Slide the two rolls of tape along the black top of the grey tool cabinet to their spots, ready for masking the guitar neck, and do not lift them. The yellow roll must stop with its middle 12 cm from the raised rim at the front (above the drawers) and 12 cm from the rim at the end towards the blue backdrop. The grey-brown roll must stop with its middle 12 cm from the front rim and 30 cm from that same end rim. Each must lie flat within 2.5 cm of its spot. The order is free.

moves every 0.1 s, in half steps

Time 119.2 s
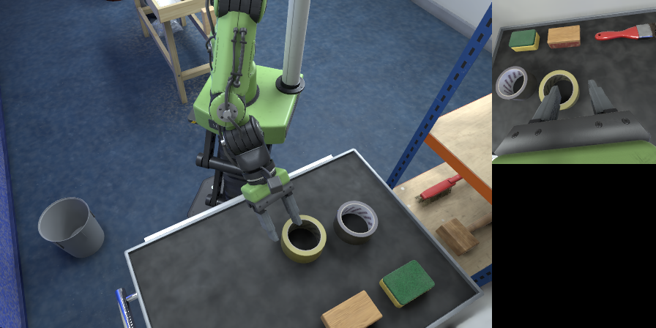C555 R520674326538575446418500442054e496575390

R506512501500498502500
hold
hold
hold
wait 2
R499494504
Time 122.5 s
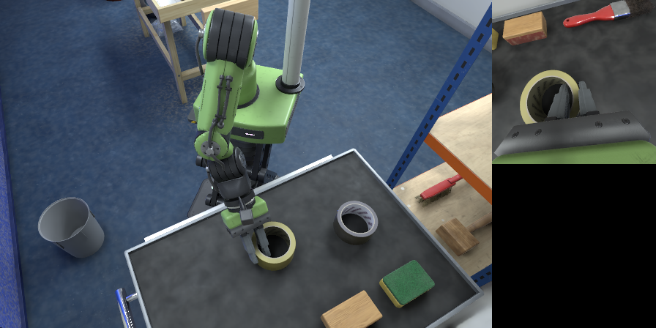C555 R503690316529575440410500457022e491588377

R415504483500518500500e470512492
R413504484500520500500
R413504484500520500500
R413504484500518500500
R413504484500518500500
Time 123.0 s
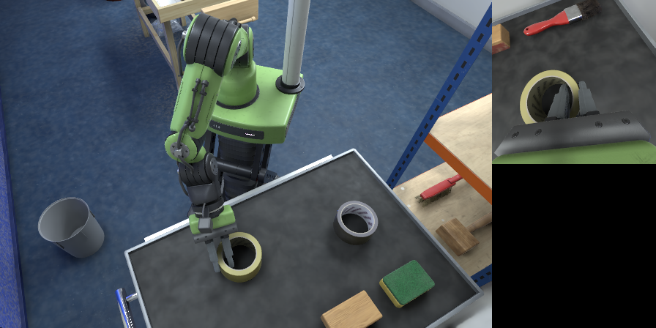C555 R483690311519575436404501472022e483590375

R413504486500518502500
R415504485500518502500
R419504486500516500500
R430504488500514500500
R443504492500512500500
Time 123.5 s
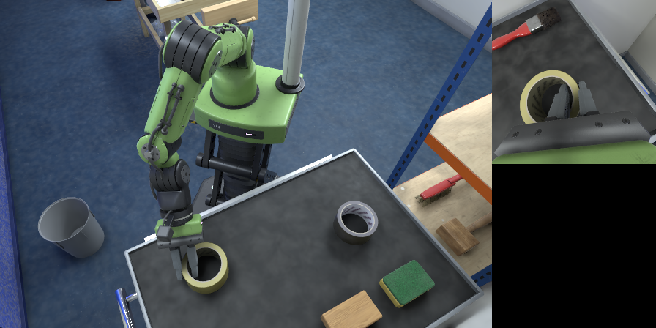C555 R463690306510575434401500485022e475593375

R458504495500508500500
R471504496500506500533
R482504500
R490504502
hold
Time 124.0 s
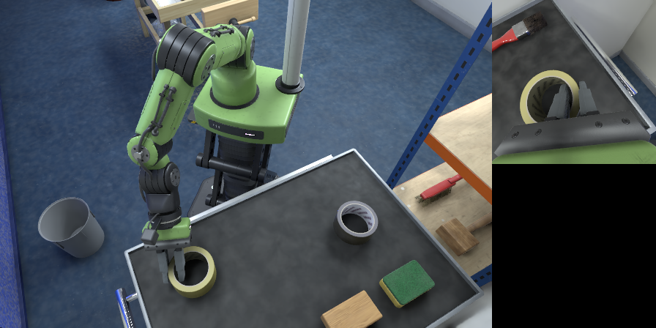C555 R457690305507575434401500490028e472594374

hold
hold
hold
R498496502
hold
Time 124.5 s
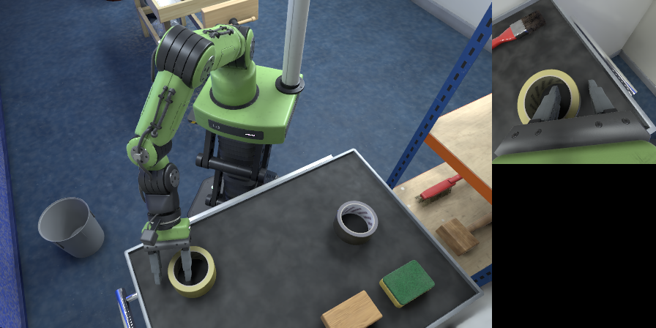C555 R457690305507575434401500490055e472595374

R498498502
hold
hold
hold
R500484502
R500466502e512480510
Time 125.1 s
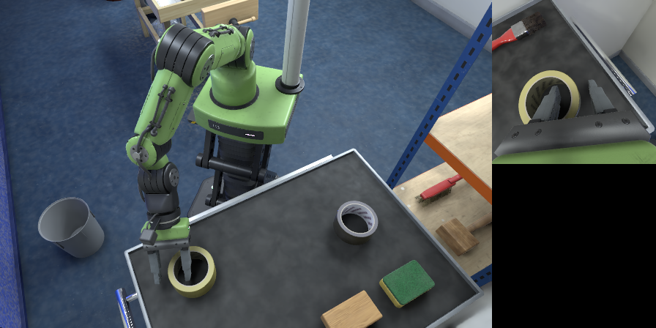C555 R457689305507575434401500490055e472594375

R505444505
R514432509500498500500
R543434521500494500500
R576444531500488500500
R598460538500484500500
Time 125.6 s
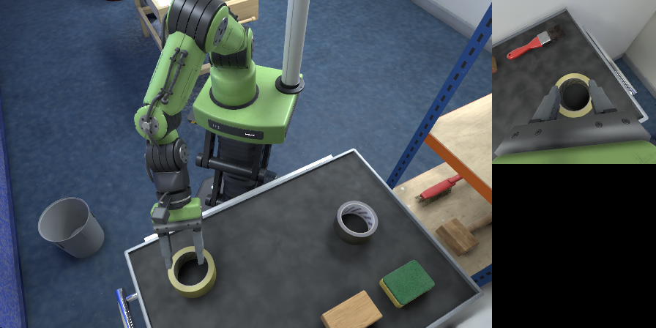C555 R468674309511575434401500484055e479582383

R605474543500482500500
R608486545500482500500
R607490543500480500500
R608494545500478500500e545482521
R608496545500476500500
